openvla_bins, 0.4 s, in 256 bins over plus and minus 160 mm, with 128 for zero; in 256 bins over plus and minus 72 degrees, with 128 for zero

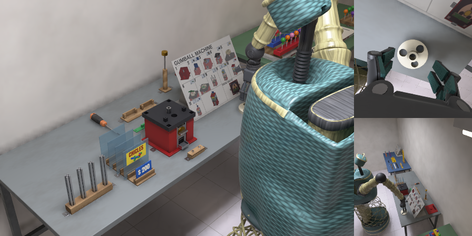R 350 -109 2164, 0 83 55, 62 -43 65, 90. Base. Camera 1191, 0 -83 -55

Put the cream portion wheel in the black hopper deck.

128 134 131 128 128 128 123 128 128 128
